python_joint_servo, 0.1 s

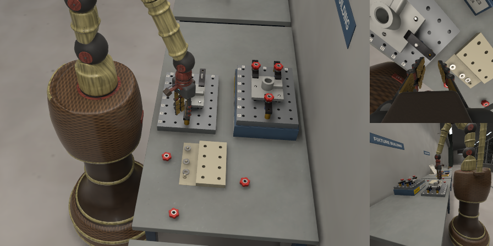R joints 8 -1 41 119 3 22 -55, 390 -47 120, -1 2 -100, 70 -72 -2, 39. Torso joints 269. Base. Camera 494 -1280 1427, -5 67 -74, 100 8 0
arm.servo_j([0.147, -0.009, 0.708, 2.069, 0.052, 0.384, -0.966])
arm.gripper.move(0.039)
torso.move(0.269)
base.move(0.000, 0.000, 0.000)

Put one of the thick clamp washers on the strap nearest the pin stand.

arm.servo_j([0.287, 0.049, 0.713, 2.011, 0.007, 0.374, -0.890])
